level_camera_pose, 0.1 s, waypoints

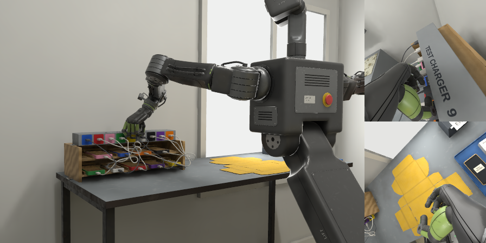R 527 39 1808, -77 42 -48, 1 77 64, 8, tips 17 30 107, 18 64 108, 6 44 74, -10 40 66, -21 39 59. L -210 145 1528, -7 99 14, 75 -4 67, 17, tips 19 -23 106, 17 -67 108, 6 -43 73, -10 -41 63, -22 -39 57. Base. Camera 303, 0 5 100, 100 -1 0
R632510702423542452501577564008t500500500i500500500m500500500r500500500l500500500 L447536632493599514575496567017t500500500i500500500m500500500r500500500l500500500 B500500500

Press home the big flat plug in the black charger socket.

R632510702423542452501577564009r500500499 L449535628493599514575496566013t500497500l500500502
